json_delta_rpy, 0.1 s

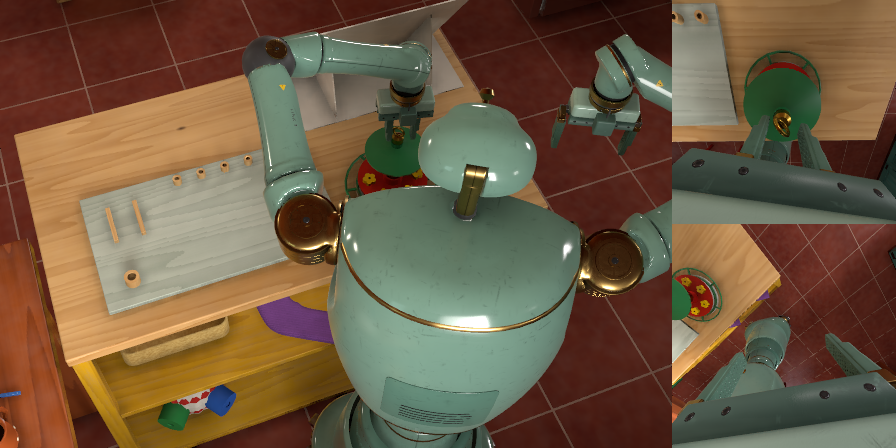R 340 -233 1170, 0 -1 -100, 0 -100 1, 110. L 469 104 982, 0 1 -100, 24 -97 -1, 40. Camera -683 128 2393, 54 5 -84, 12 -99 2

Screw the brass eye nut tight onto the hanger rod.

{"left": {"position": {"x": -0.4, "y": 0.3, "z": -0.5}, "rotation": {"roll": 0.1, "pitch": 0.0, "yaw": 9.6}}}
